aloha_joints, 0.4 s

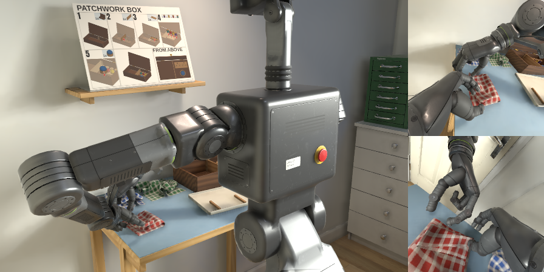R joints 69 -18 -89 42 98 -47 -46, 439 266 37, 0 7 -100, -6 100 7, 30, tips 15 24 125, 24 69 125, 6 69 125, -10 41 66, -21 39 59. L joints 24 84 -67 115 1 5 126, 345 254 48, 0 -79 -61, -99 -7 10, 30, tips 15 -24 124, 24 -70 125, 6 -70 125, -10 -40 66, -21 -39 60. Torso joints 320. Base. Camera -632 683 604, 79 -56 -26, -58 -81 -2
[0.421, 1.458, -1.177, 2.013, 0.025, 0.082, 2.205, 0.32, 0.015, -0.024, 0.124, 0.024, -0.070, 0.125, 0.006, -0.070, 0.125, -0.010, -0.040, 0.066, -0.021, -0.039, 0.060, 1.205, -0.308, -1.546, 0.733, 1.708, -0.820, -0.795, 0.31, 0.015, 0.024, 0.125, 0.024, 0.069, 0.125, 0.006, 0.069, 0.125, -0.010, 0.041, 0.066, -0.021, 0.039, 0.059, 0.320, 0.000, 0.000, 0.000]

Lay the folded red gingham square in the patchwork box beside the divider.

[0.491, 1.496, -1.235, 2.043, -0.034, 0.070, 2.240, 0.32, 0.015, -0.024, 0.124, 0.024, -0.069, 0.125, 0.007, -0.070, 0.125, -0.010, -0.040, 0.066, -0.021, -0.039, 0.060, 1.227, -0.287, -1.546, 0.785, 1.695, -0.824, -0.746, 0.32, 0.015, 0.024, 0.124, 0.024, 0.069, 0.125, 0.006, 0.069, 0.125, -0.010, 0.041, 0.066, -0.021, 0.039, 0.059, 0.320, 0.000, 0.000, 0.000]
